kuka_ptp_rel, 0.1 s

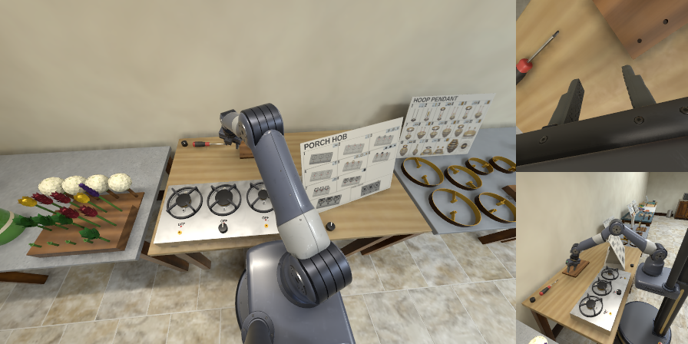R joints -21 65 51 -3 46 45, 695 231 112, 30 7 -95, -36 -91 -18, 51. Torso joints 581. Base. Camera 15 149 778, 59 -5 -81, -9 -100 0

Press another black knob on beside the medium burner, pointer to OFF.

PTP_REL {A1 -0.01, A2 -0.04, A3 0.07, A4 -0.02, A5 -0.03, A6 0.03}
SET_base({forward 0.1, left 30.5, turn_left 0.05})
